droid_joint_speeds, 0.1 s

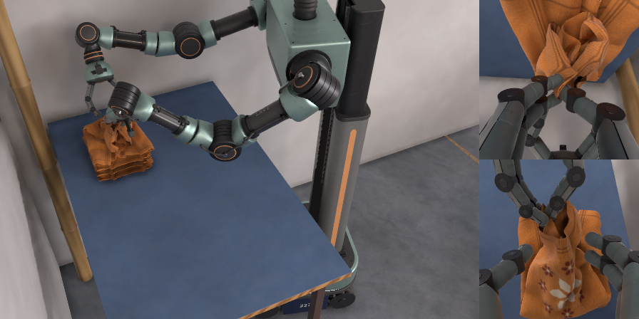R joints 68 -6 38 40 -110 2, 647 -29 185, -19 62 -77, 96 29 0, 58, tips 0 -38 145, 12 37 147, -12 37 147. L joints 43 -11 86 29 -110 -142, 615 22 176, 17 -60 -78, 96 28 -1, 0, tips 0 6 146, 12 -3 147, -12 -3 147. Torso joints 647. Base. Camera 437 1337 1201, -11 -72 -68, -99 15 0

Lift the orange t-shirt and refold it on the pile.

[0.15, 0.05, -0.12, 0.04, -0.04, 0.00, 0.52, 0.000, 0.000, 0.000, 0.000, 0.000, 0.000, 0.000, 0.000, 0.000, 0.00, 0.00, 0.00, 0.00, 0.00, 0.00, 1.00, 0.000, 0.000, 0.000, 0.000, 0.000, 0.000, 0.000, 0.000, 0.000, 0.000, 0.000, 0.000, 0.00]
